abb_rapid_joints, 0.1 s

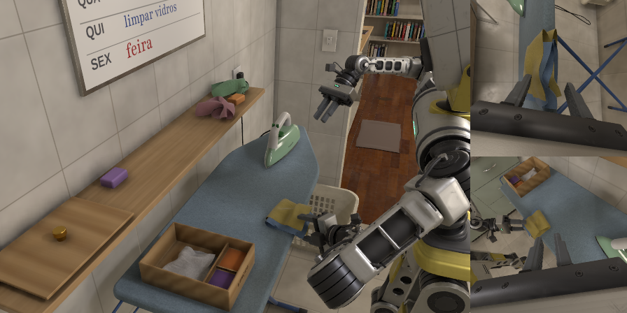R joints 117 95 -106 135 -69 53 -20, 361 -221 1138, 41 62 -67, 84 -55 0, 20. L joints 54 40 -119 122 -41 -60 13, 350 28 884, 74 -55 -39, -32 23 -92, 60. Torso joints 485. Base. Camera 236 941 1653, 30 -81 -50, -94 -33 -2
T_ROB_R: MoveAbsJ [117.1,94.6,-106.4,134.7,-69.5,53.1,-19.8], vmax, fine, tool0;
T_ROB_R: g_MoveTo 20.2;
T_ROB_L: MoveAbsJ [53.8,39.8,-119.0,121.9,-40.9,-59.7,13.1], vmax, fine, tool0;
T_ROB_L: g_MoveTo 60.1;
Set_torso [484.7];
Set_base [0.0,0.0,0.0];

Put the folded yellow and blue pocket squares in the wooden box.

T_ROB_R: MoveAbsJ [117.1,94.6,-106.4,134.7,-69.4,53.1,-19.8], vmax, fine, tool0;
T_ROB_L: MoveAbsJ [55.8,37.9,-118.9,120.9,-38.3,-59.6,13.1], vmax, fine, tool0;
